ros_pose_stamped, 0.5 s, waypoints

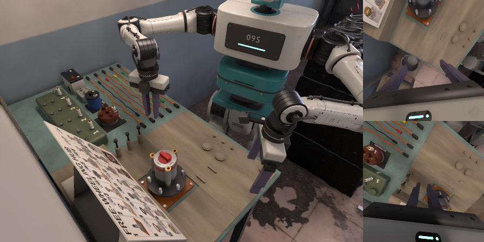R 443 -238 1009, 0 0 -100, -16 99 0, 23. L 488 175 1002, 4 -9 -100, -92 -40 0, 112. Base. Camera 964 210 1602, -62 -38 -68, -53 85 1
right_pose: {position: {x: 0.4430, y: -0.2379, z: 1.0092}, orientation: {x: -0.082, y: 0.997, z: -0.002, w: 0.000}}
right_gripper: {position: 0.0232}
left_pose: {position: {x: 0.4885, y: 0.1746, z: 1.0018}, orientation: {x: 0.836, y: -0.547, z: 0.040, w: 0.028}}
left_gripper: {position: 0.1117}
base: {forward: 0.0000, left: 0.0000, turn_left: 0.000}

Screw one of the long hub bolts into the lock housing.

right_pose: {position: {x: 0.4475, y: -0.2791, z: 0.9846}, orientation: {x: -0.517, y: 0.856, z: 0.000, w: 0.000}}
left_pose: {position: {x: 0.5200, y: 0.0603, z: 0.9577}, orientation: {x: 0.761, y: -0.544, z: 0.285, w: 0.208}}
base: {forward: 0.0000, left: -0.0001, turn_left: 0.000}
